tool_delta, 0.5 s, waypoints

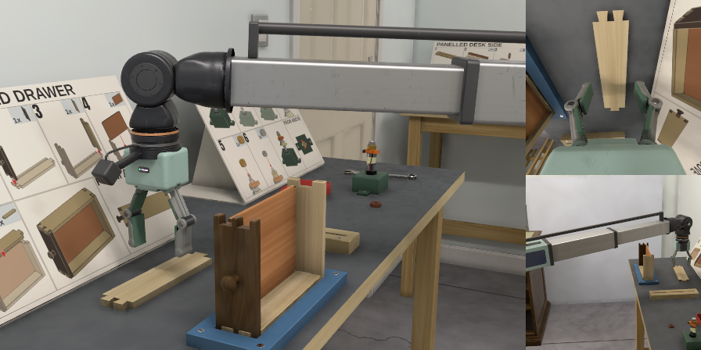R -144 297 836, 0 100 0, -87 0 50, 68. Camera 354, 0 23 97, 100 0 0

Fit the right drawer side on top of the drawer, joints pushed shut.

R502500543
